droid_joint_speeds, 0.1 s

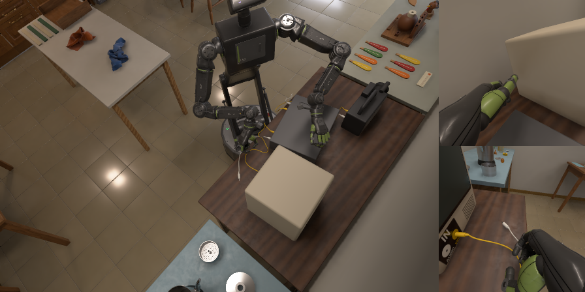R joints 33 26 -56 106 3 -103 133, 495 -150 75, 40 24 -88, 29 -95 -13, 12, tips 17 28 106, 17 66 108, 6 44 74, -10 40 66, -21 39 60. L joints 67 46 -86 97 23 -41 93, 605 142 158, 28 -39 -88, -96 -13 -25, 0, tips 64 -96 80, 23 -80 104, 5 -84 111, -13 -78 106, -32 -68 91. Torso joints 467. Base. Camera 1214 -354 1501, -49 2 -87, 29 95 -14

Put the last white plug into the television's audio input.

[0.15, -0.04, 0.10, -0.69, -0.21, -0.16, 0.38, 0.87, 0.000, 0.000, 0.000, 0.000, 0.000, 0.000, 0.000, 0.000, 0.000, 0.000, 0.000, 0.000, 0.000, 0.000, 0.000, 0.00, 0.00, 0.00, 0.01, 0.00, 0.00, 0.00, 1.00, 0.000, 0.000, 0.000, 0.000, 0.000, 0.000, 0.000, 0.000, 0.000, 0.000, 0.000, 0.000, 0.000, 0.000, 0.000, -0.002, 0.000, 0.000, 0.00]
